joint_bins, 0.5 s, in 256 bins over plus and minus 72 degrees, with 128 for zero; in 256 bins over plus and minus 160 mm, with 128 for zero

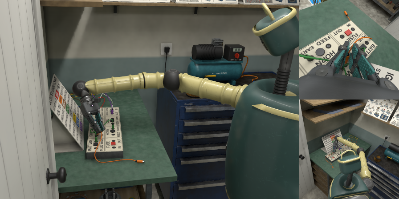R joints 91 15 83 55 -44 -106 -113, 822 24 87, -66 28 -70, 39 92 0, 11. Torso joints 594. Base. Camera 31 1132 813, 39 -84 -38, -90 -44 4

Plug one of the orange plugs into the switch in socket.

128 127 127 124 128 127 125 16 128 128 128 128
